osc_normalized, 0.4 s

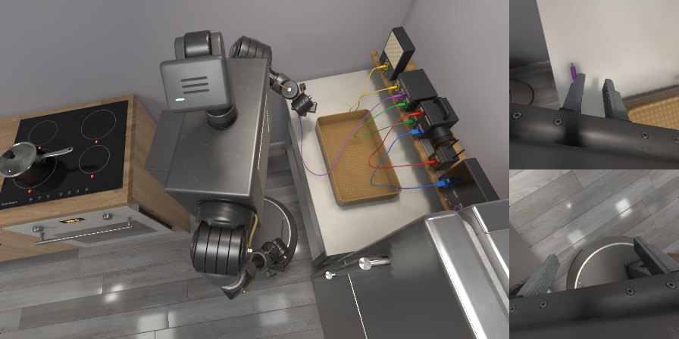R 121 -250 621, -27 -40 -88, -96 11 24, 110. L 262 517 883, 12 55 -82, 99 -16 4, 27. Base. Camera 198 -327 1968, -13 41 -90, 99 11 -9

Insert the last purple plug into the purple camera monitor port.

[0.000, 0.000, 0.000, 0.000, 0.000, 0.000, -1.00, -0.101, -0.039, -0.083, 0.033, 0.052, 0.295, 0.51, 0.000, 0.000, 0.000]
